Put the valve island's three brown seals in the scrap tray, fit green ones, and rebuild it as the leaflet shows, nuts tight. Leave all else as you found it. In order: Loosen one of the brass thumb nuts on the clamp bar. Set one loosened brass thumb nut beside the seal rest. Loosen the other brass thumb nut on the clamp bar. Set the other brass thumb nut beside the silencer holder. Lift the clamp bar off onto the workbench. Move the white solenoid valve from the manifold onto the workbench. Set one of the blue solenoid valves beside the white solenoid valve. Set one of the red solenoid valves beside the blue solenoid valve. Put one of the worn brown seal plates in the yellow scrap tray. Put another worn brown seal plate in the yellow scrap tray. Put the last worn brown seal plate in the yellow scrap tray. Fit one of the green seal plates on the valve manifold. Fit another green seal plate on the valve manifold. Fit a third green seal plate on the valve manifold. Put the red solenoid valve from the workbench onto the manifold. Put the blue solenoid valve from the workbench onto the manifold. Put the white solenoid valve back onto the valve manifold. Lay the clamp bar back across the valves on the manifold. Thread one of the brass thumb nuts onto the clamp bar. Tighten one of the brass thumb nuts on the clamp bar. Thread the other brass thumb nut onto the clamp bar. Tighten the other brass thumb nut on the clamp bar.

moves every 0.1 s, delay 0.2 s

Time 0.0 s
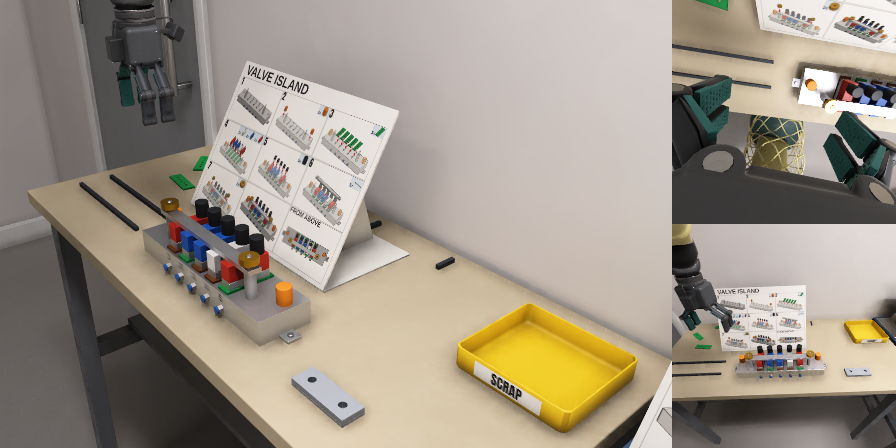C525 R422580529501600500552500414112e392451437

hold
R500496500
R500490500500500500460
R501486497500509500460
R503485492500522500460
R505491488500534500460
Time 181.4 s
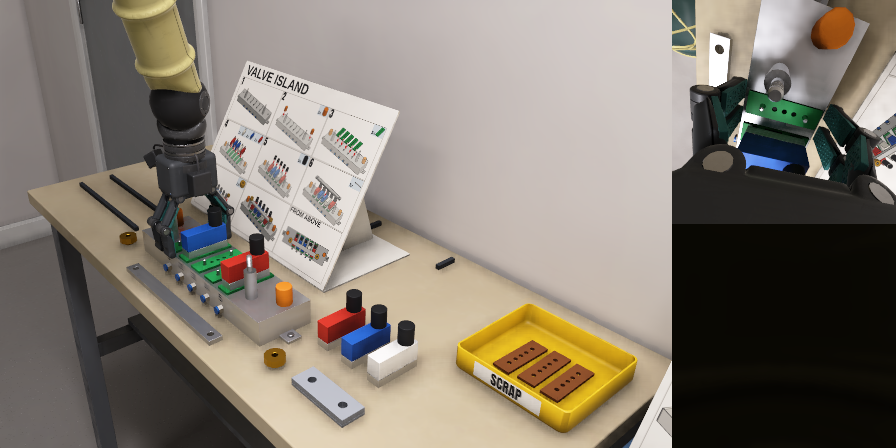C525 R443624499501600500577500564089e424460447

R500484500
R500467500
R499452499
R501448498500502500460
R512457490499509500460
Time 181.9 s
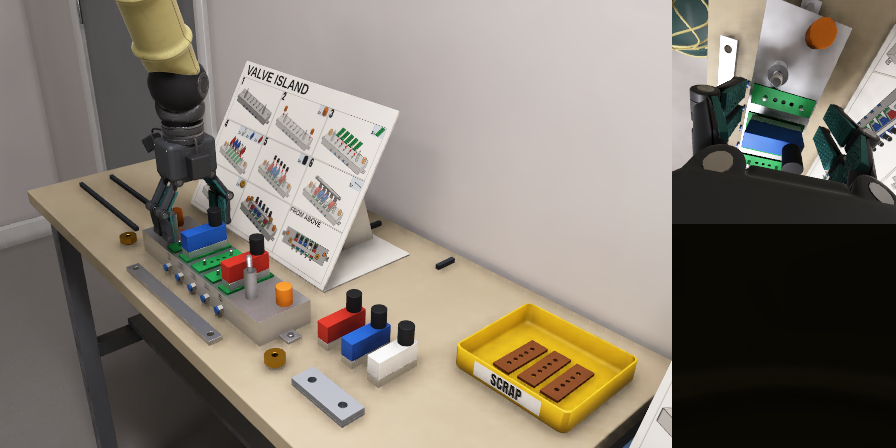C525 R443611499501600500577499564089e420453437

R524473479499518500460
R534489470500526501464
R538498465500530501500
R539502464499531500500
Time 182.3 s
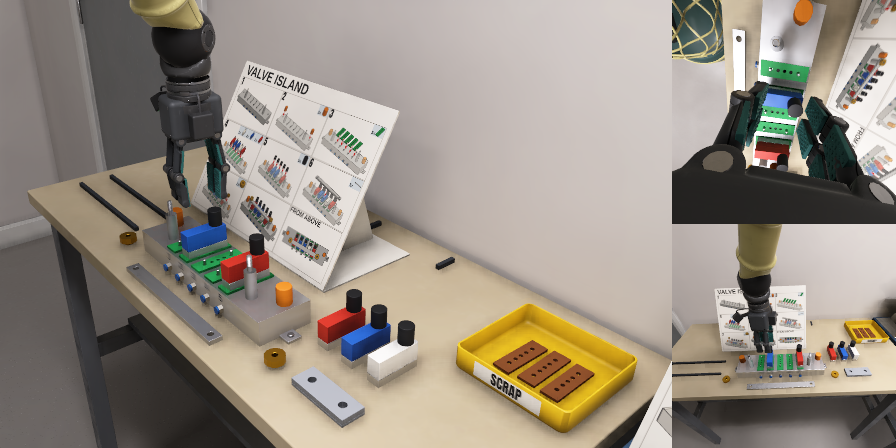C525 R452598491501600500590499543036e416448423

R540502464499531499500
R539502464499530499500
R540502463499531499500
R540502463499531500500
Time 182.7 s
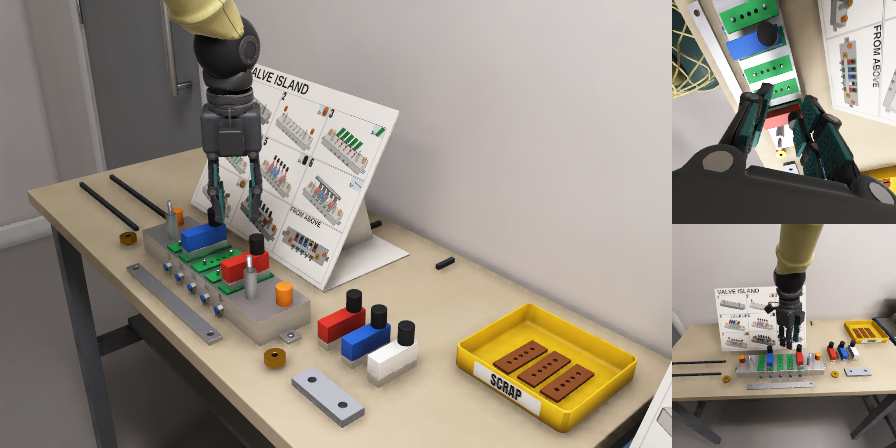C525 R469599475500600500600500498036e418448419

R539502465500531500500
R540502464500531499500
R540502464499531499500
R537505466499530500500
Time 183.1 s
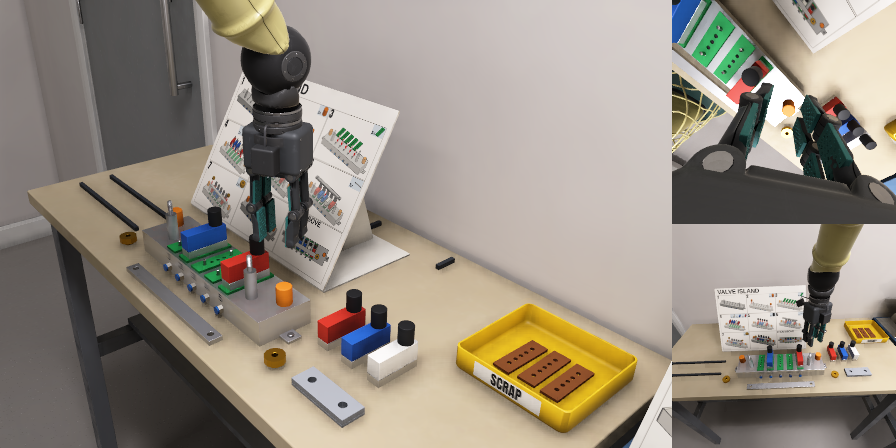C525 R487600458500600501588500453036e421450417

R532509471499527500500
R522515480499518499500
R511519490499507499500
R503515496
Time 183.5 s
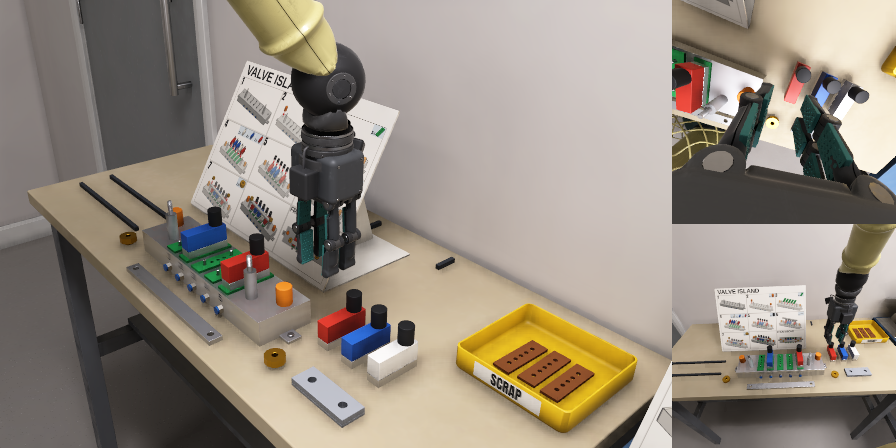C525 R500604446500600500565500424036e428454419

R500509499
hold
hold
hold
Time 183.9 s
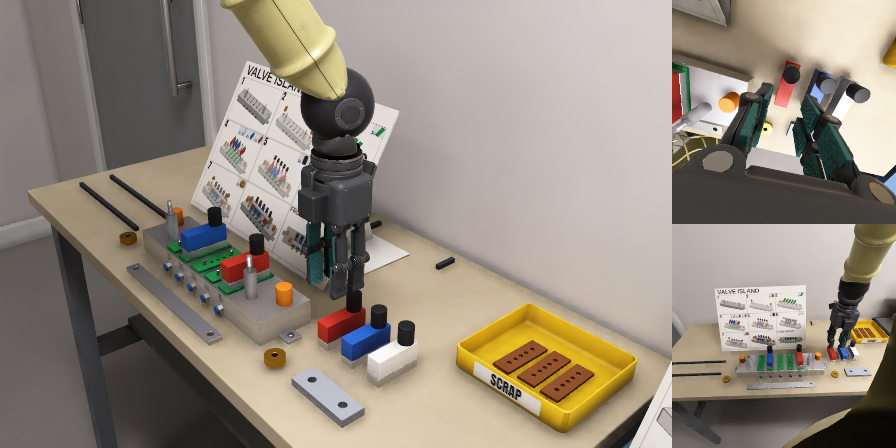C525 R501608445500600500564500423036e431456420

hold
R501505503500499500500
R502511504500498500500
R502520502
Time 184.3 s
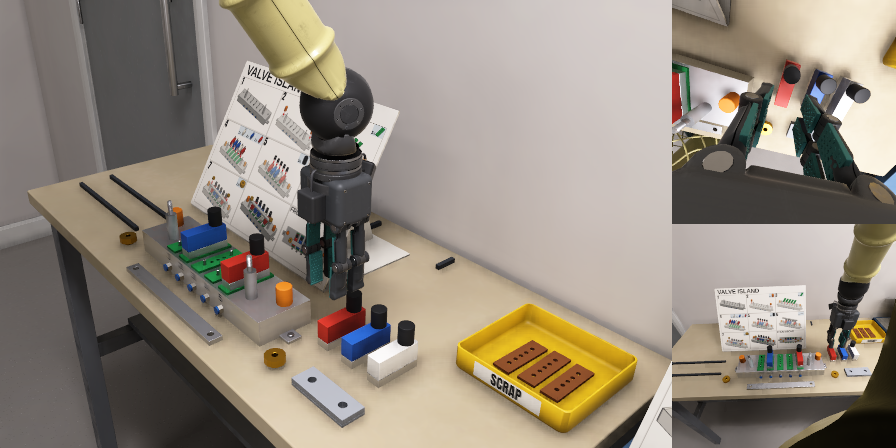C525 R501609445500600500564500423036e431457420

R500528500
R499528500
R499524500
R499516500
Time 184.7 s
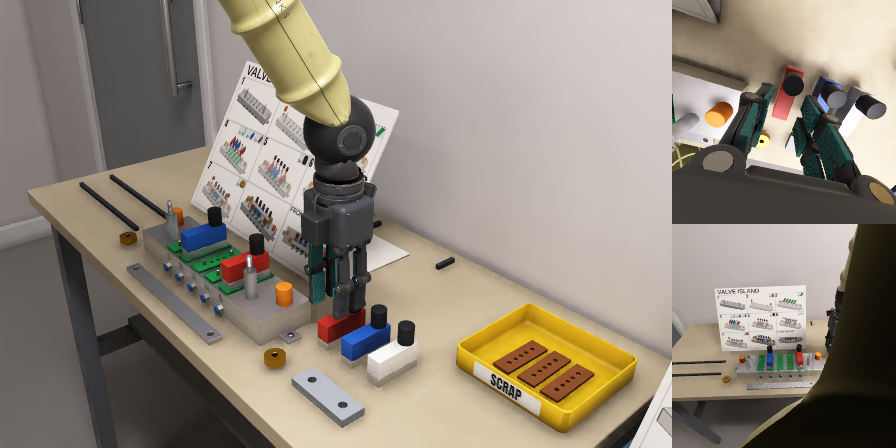C525 R502620445500600499565500424036e438463423

R499511500
R499505500
hold
hold
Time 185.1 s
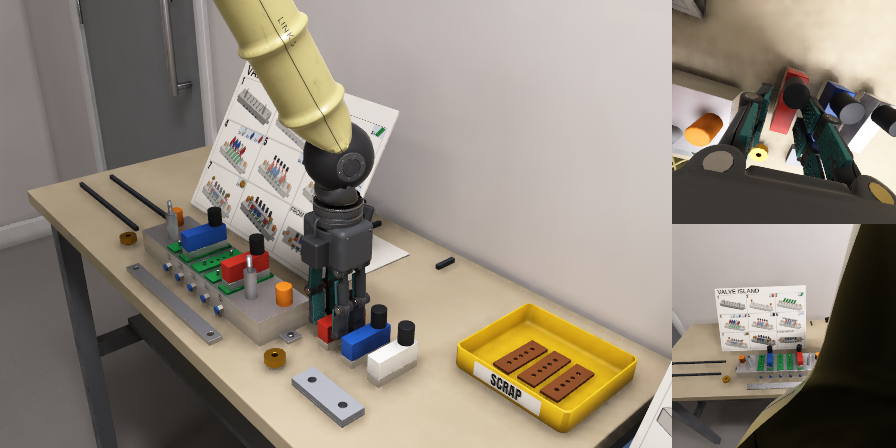C525 R502625445500600500565500424036e442466424

R500499500500500500464
hold
hold
R499500500
hold
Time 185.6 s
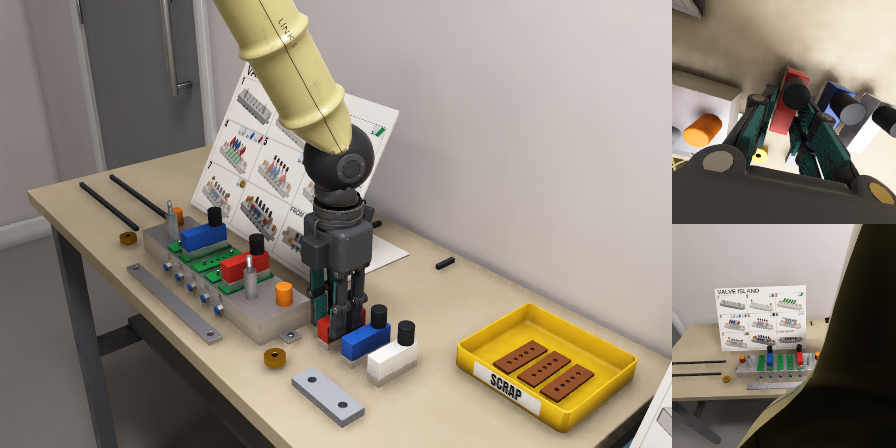C525 R502625445500600500565500424022e442466424

hold
R500486500
R498472501
R491459507
R483454514
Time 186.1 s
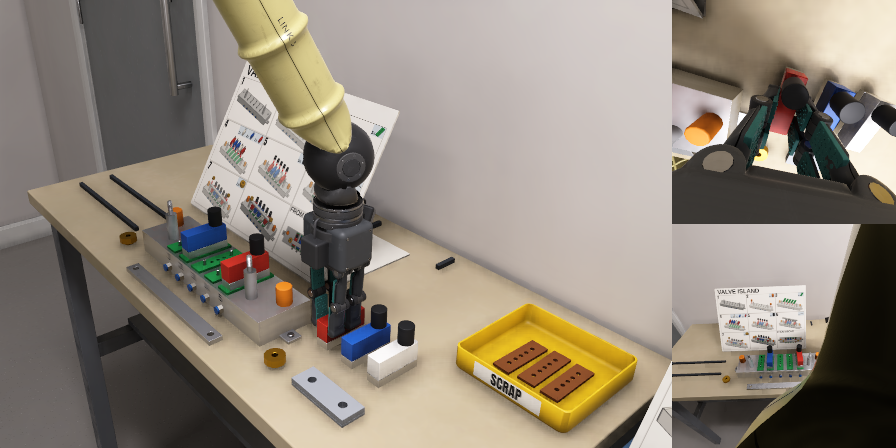C525 R502622445500600500565500424021e438462423

R476455521
R471459525
R467466528500501500500
R463472531
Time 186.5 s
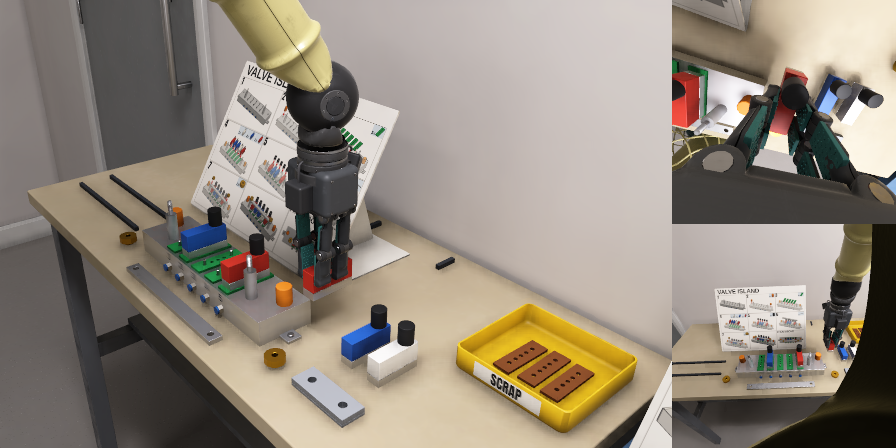C525 R494603452501600500565499424021e421451424

R459482534
R458492535
R458497536
R457497536e471494523
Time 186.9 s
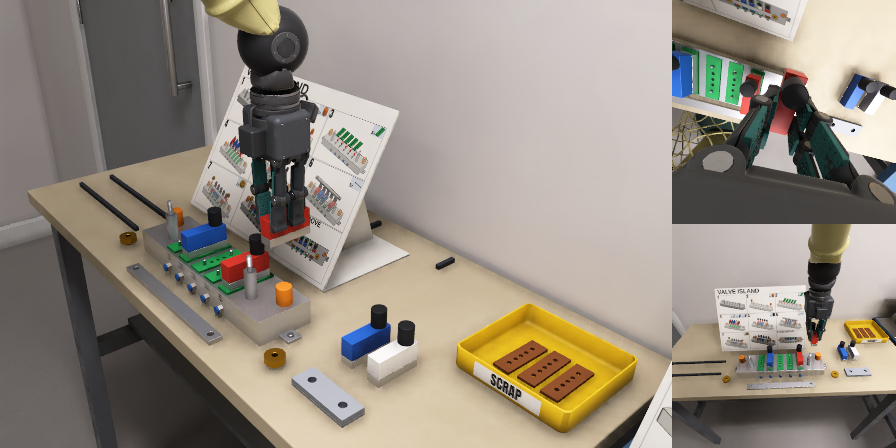C525 R478593466501600499564499424021e405444431

R456497536e470495523
R456497536e471497520
R457497536500501501500e471498518
R459498536
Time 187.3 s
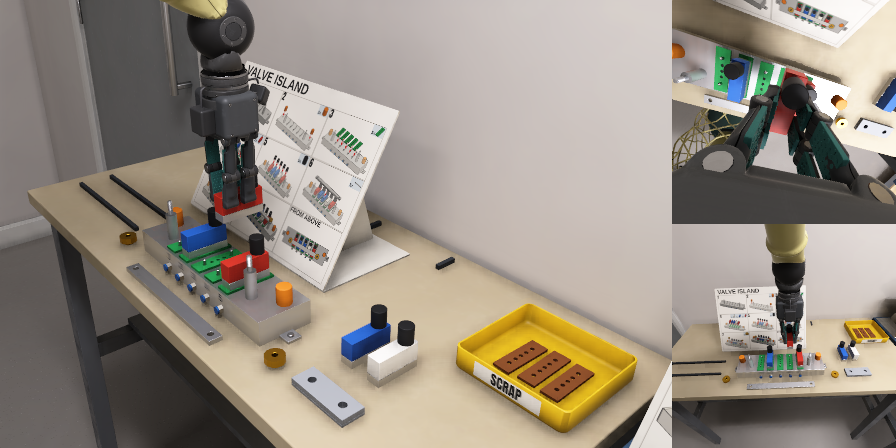C525 R459592482501600499564499424021e392442442

R464507530
R473517522
R486520513
R495518505
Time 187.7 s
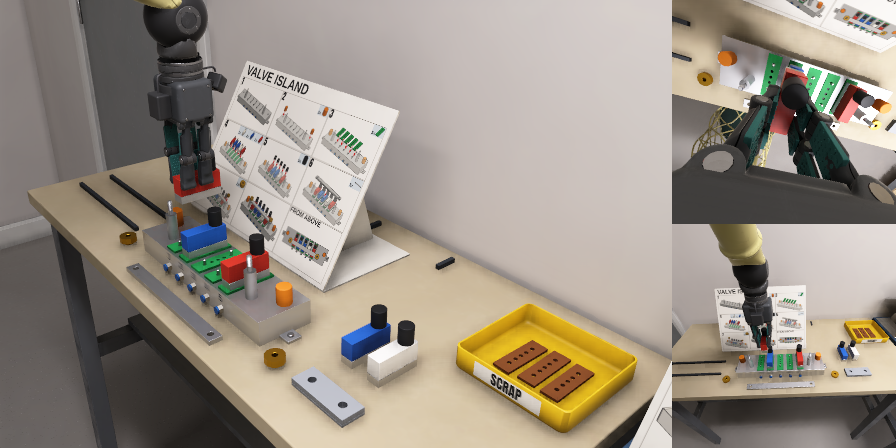C525 R443594495501600499564499423021e383443450

R499514500
R500509500
R500504500
hold
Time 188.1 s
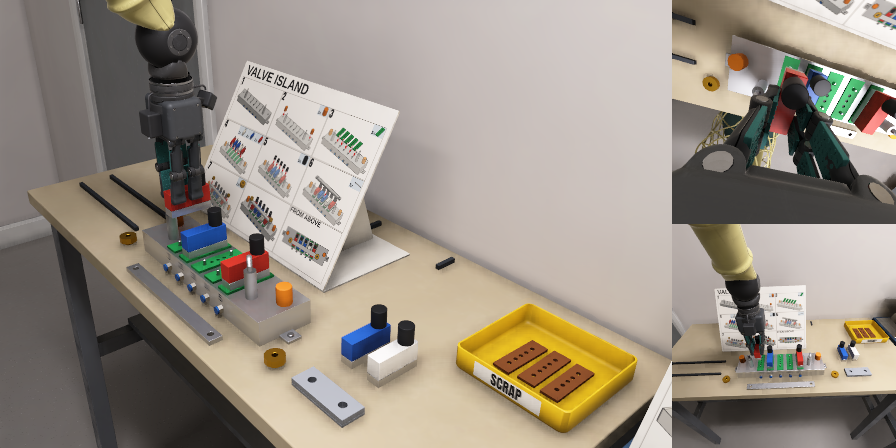C525 R441601498500600500564500423021e387446454

hold
hold
R500507501
R500514502
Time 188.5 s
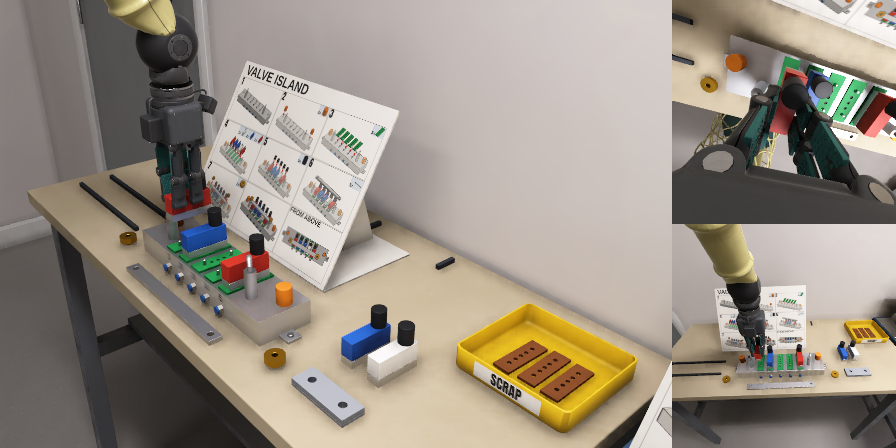C525 R441602498500600500564500423021e387446454

R501517502
R500516501
R499513500
R499510499
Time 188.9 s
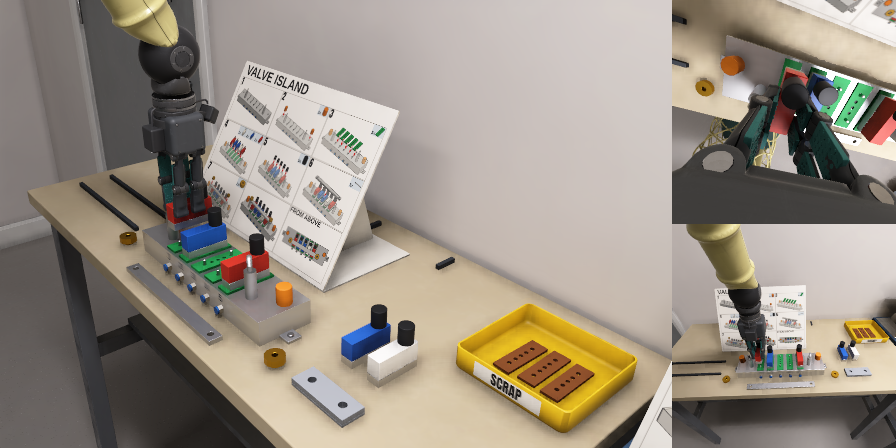C525 R441608498500600499564499423021e392449458

R500508500
R500508500
R499507500
R499506500
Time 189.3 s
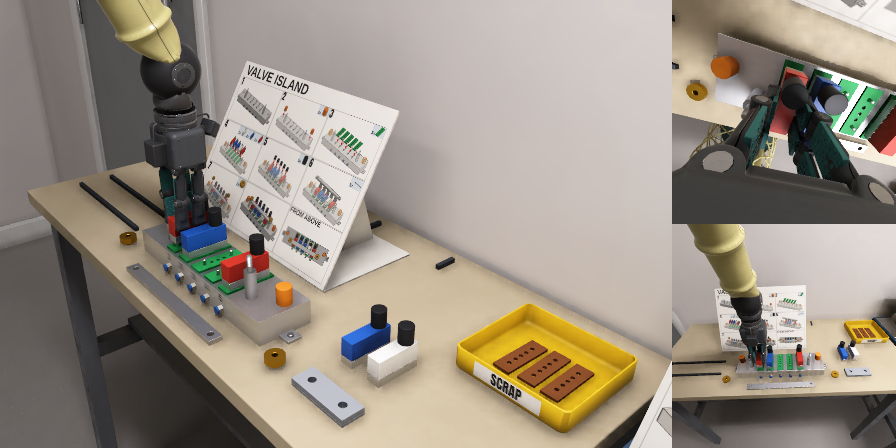C525 R441613498500600499564499423021e395451460

hold
R500501500
hold
hold
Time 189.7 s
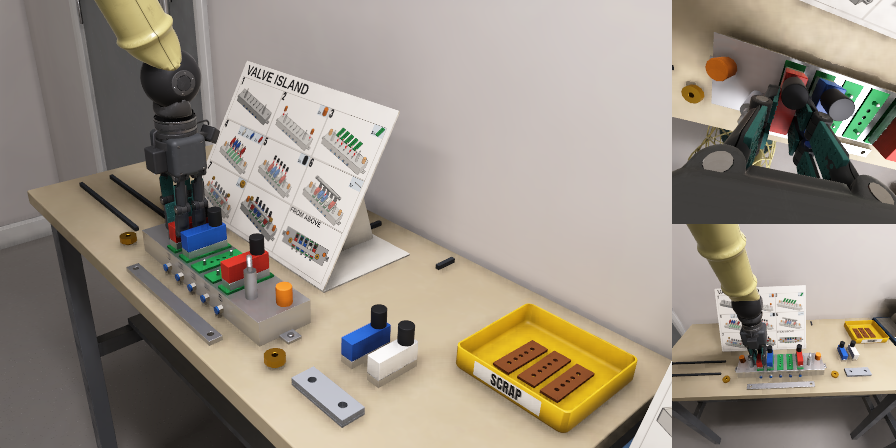C525 R441614498500600500564500423021e396452461

R500501500500500500515
R500501500500500500507
hold
hold
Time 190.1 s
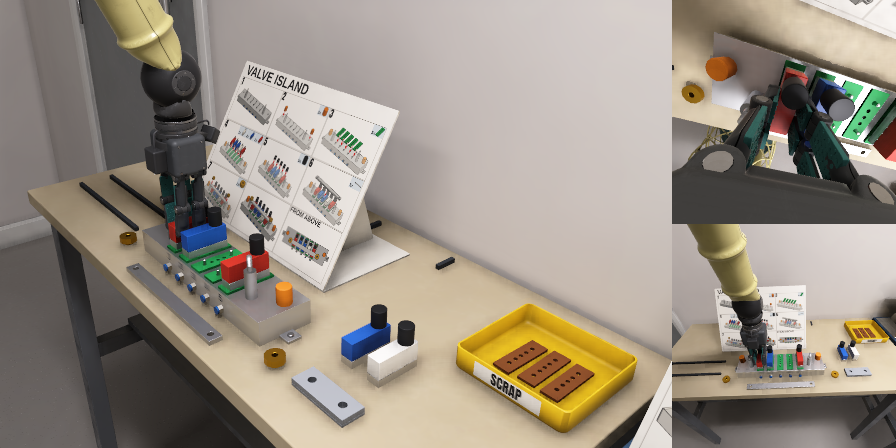C525 R441615498500600500564500423031e396452461

hold
hold
R500500500
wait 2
R500492500
R500483500
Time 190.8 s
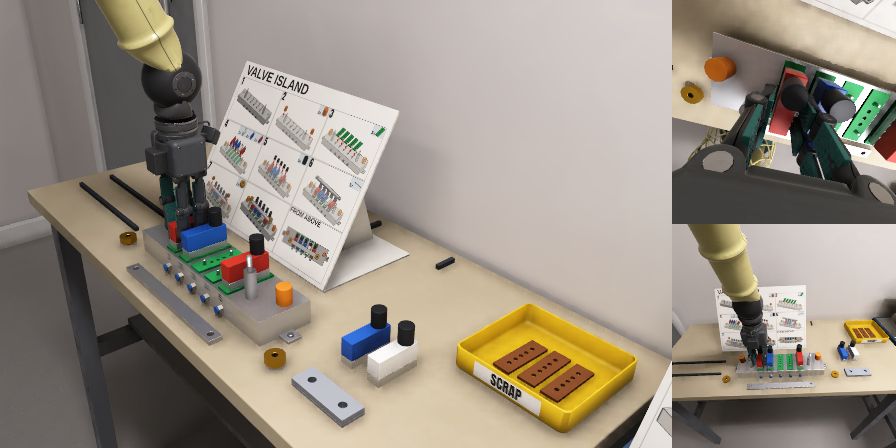C525 R441615498500600500564500423029e396452461

R499473500
R501467498500500500507
R512469489
R525478478
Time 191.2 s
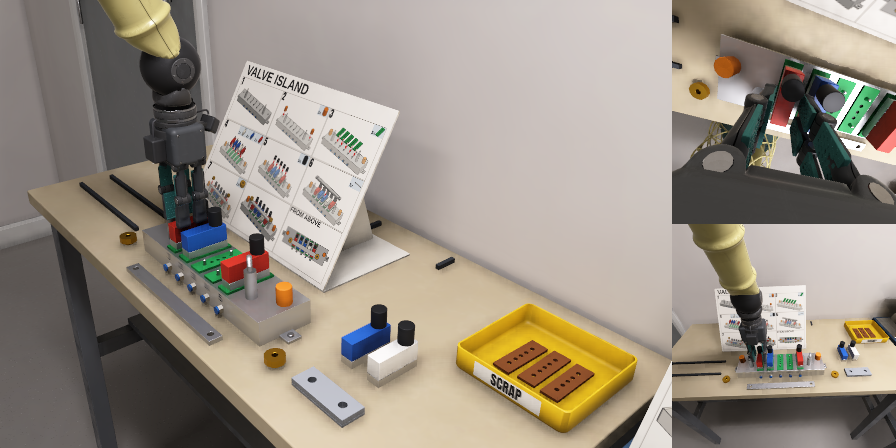C525 R441606498500600500564500423029e389447455

R535490470
R538499466
R539502464
R540502464
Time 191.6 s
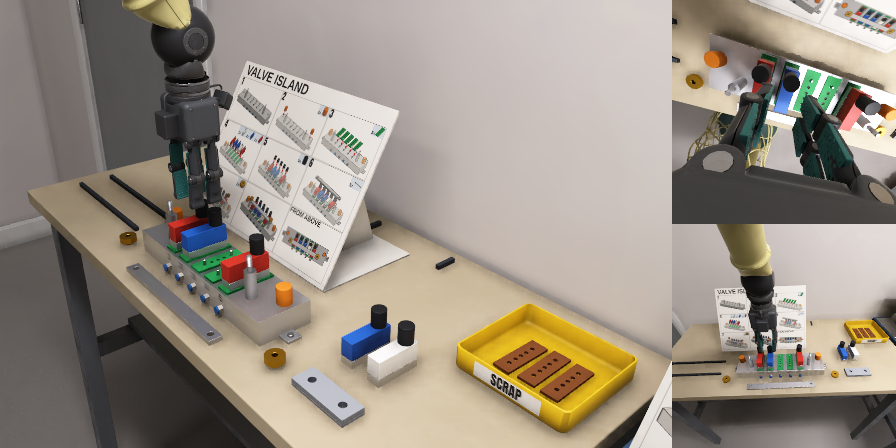C525 R453598488500600500564500423036e396444444

R541502463
R541503463e524505483
R540503463
R539502464
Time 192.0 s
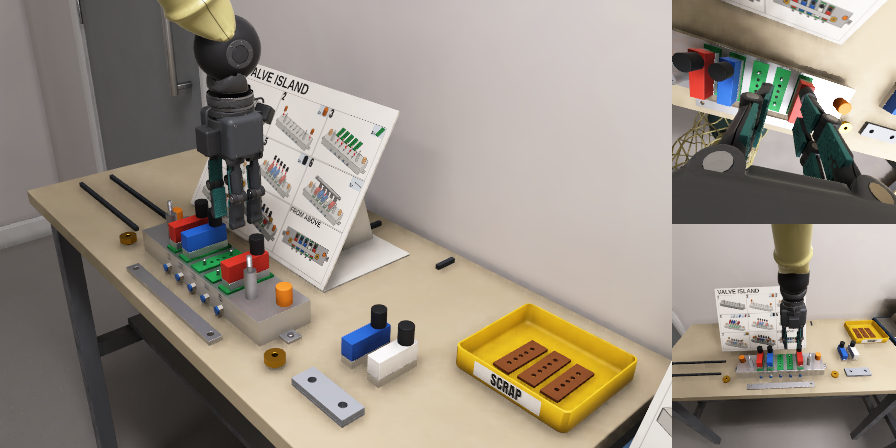C525 R470599471500600500564500423036e408446434

R539502464
R540503464
R541504465
R539504465
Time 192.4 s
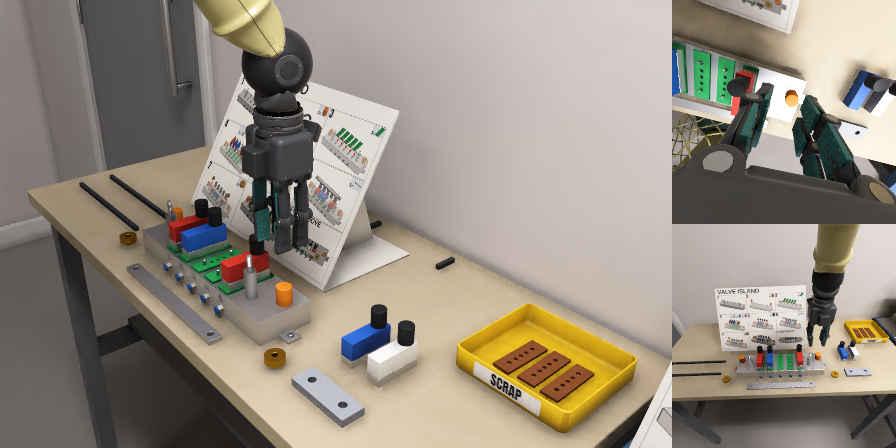C525 R487600455499600500564500423036e419449424

R537504466
R534506469500500499500
R524512479
R513518489
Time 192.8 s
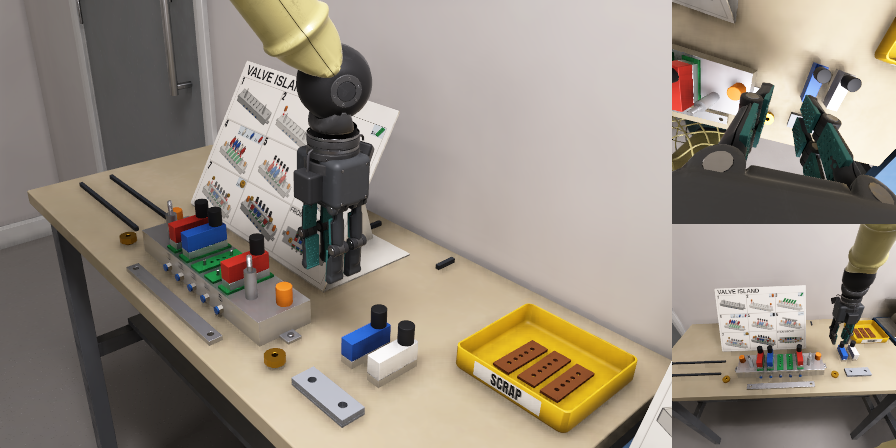C525 R504602440500600500564500423036e430454414

R504515496
R500507499
R499502500
hold
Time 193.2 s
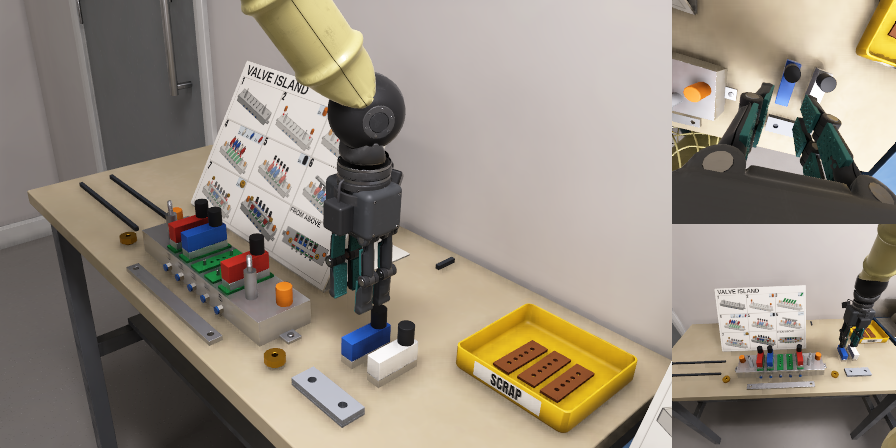C525 R509608435500600500564500423036e435458413

hold
hold
R501504503
R502510504
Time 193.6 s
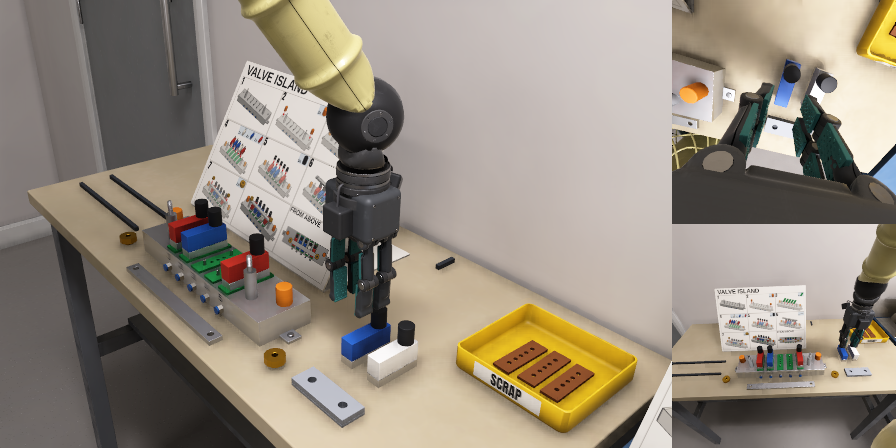C525 R509609435500600500564500423036e435458414

R502520503
R500528501
R499528499
R499523499
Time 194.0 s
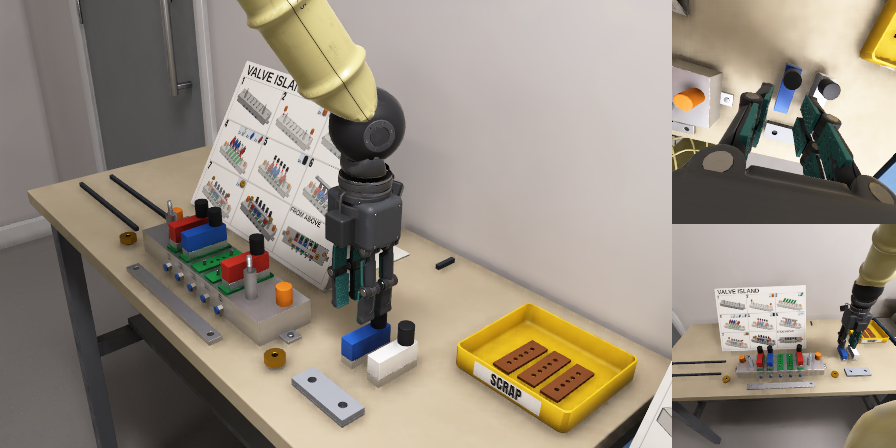C525 R510615436500600500564500423036e440463416

R499516500
R499511500
R500505500
hold
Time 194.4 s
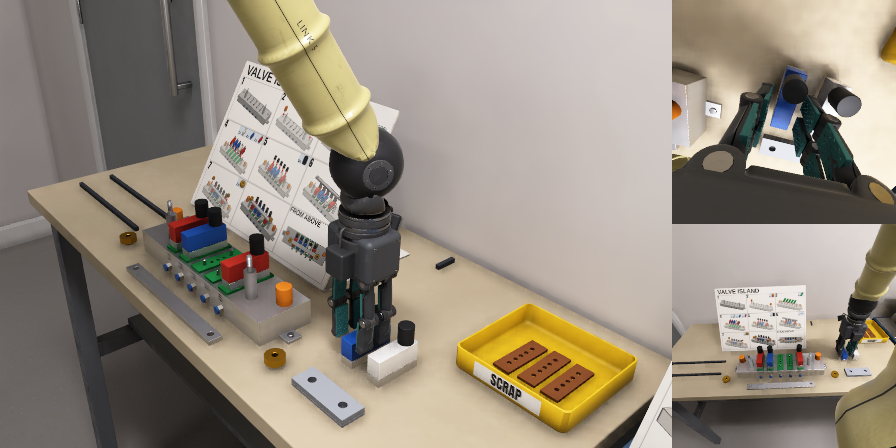C525 R510624436500600500564500423036e445467417

hold
hold
hold
R499500500500500500465
hold
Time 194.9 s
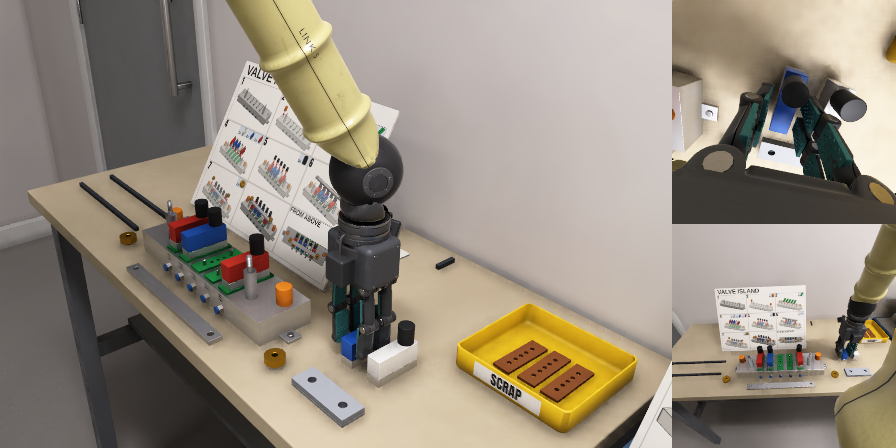C525 R510625435500600500564500423036e445468417

hold
hold
hold
hold
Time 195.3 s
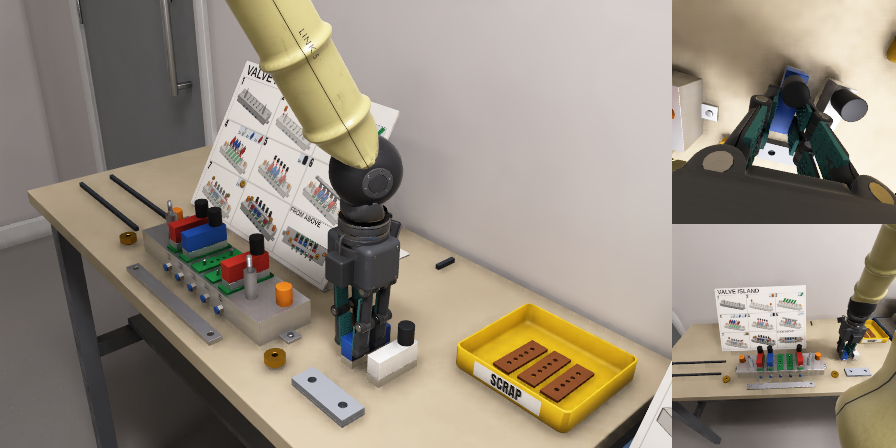C525 R510625435500600500564500423021e445468417

R500492501
R500483501
R499473500
R497466501
R488462509
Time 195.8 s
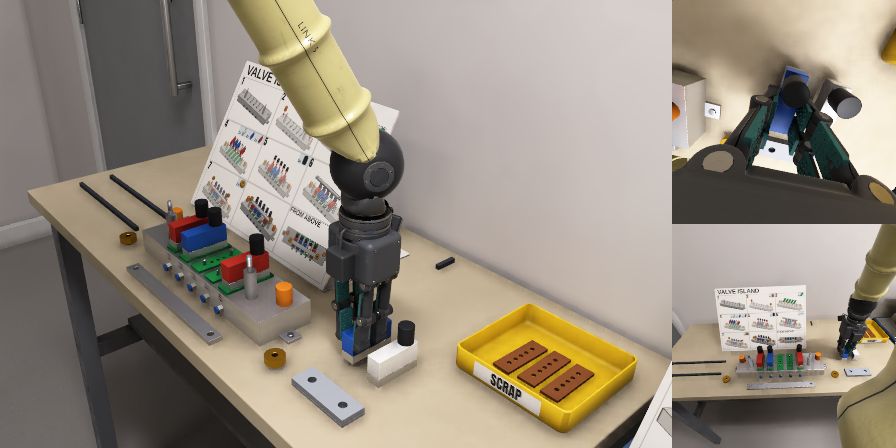C525 R510621436500600500564500423021e442464416

R477463519
R467467527
R463473531
R461477532
